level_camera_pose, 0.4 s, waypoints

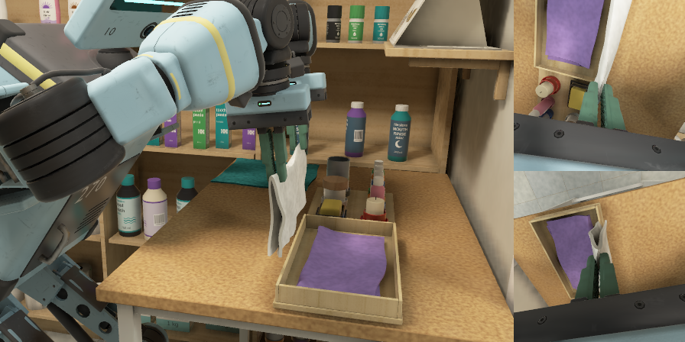R 32 204 707, 14 99 4, -97 13 22, 4. L 79 204 906, 12 99 -12, -97 14 22, 6. Base. Camera 397, 0 27 96, 100 -2 0
R508551427514599504403513522004 L520551476512599488403514522006 B500500500

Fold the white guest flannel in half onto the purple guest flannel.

R526551422524597502405523521001 L538551472521597486405524521001
